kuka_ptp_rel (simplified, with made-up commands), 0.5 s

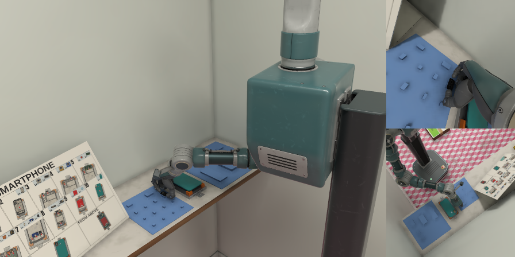R joints 19 20 -35 87 0 -66 48, 562 -112 856, 0 0 -100, 98 -18 0, 21, tips 16 22 106, 17 73 107, 6 44 74, -10 40 66, -21 39 60. Torso joints 860. Base. Camera -190 711 1630, 54 -74 -41, -82 -57 -5

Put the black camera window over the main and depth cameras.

GRIP(15.9)
SET_thumb({thumb_x -0.1, thumb_y -0.2, thumb_z 0.1})
SET_index({index_x 1.5, index_y -4.1, index_z -0.7})
SET_middle({middle_x 0.0, middle_y 0.0, middle_z -1.1})
SET_ring({ring_x 0.0, ring_y -0.1, ring_z -0.9})
